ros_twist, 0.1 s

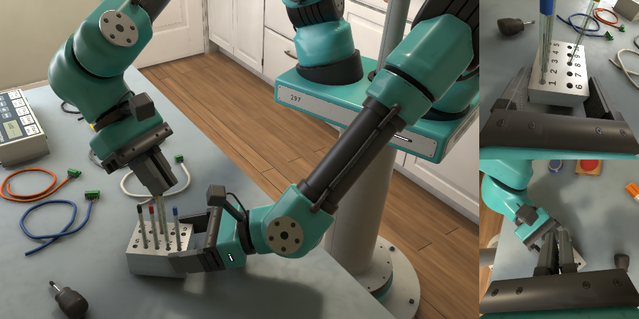R 794 31 187, -2 69 -72, 100 2 -1, 6. L 763 30 43, 54 -79 -31, -83 -56 0, 75. Camera 1120 451 606, -62 -52 -59, -64 77 0

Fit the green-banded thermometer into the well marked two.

right_twist: {linear: {x: 0.000, y: 0.001, z: -0.021}, angular: {x: 0.00, y: 0.00, z: 0.00}}
right_gripper: {position: 0.000}
left_twist: {linear: {x: 0.000, y: 0.000, z: 0.000}, angular: {x: 0.00, y: 0.00, z: 0.00}}
left_gripper: {position: 0.065}
